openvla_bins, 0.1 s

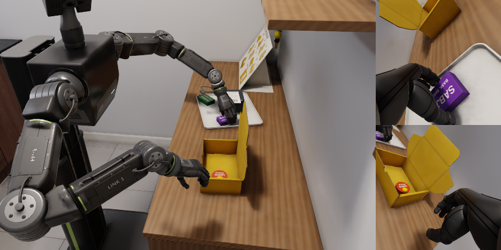R 17 171 885, 17 77 61, 91 -37 21, 30, tips 12 18 104, 17 60 105, 3 61 105, -10 61 102, -23 62 92. L 183 -35 1424, 21 77 61, -32 -53 78, 65, tips 12 0 105, 18 -78 105, 3 -78 105, -11 -78 102, -23 -77 91. Base. Camera 801, -2 -83 -56

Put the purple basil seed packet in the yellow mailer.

128 128 128 128 128 128 96 128 128 128 128 128 128 128 128 128 128 128 128 128 128 128 128 128 128 128 128 128 207 128 128 128 128 128 128 128 128 128 128 128 128 128 128 128 128 128 128
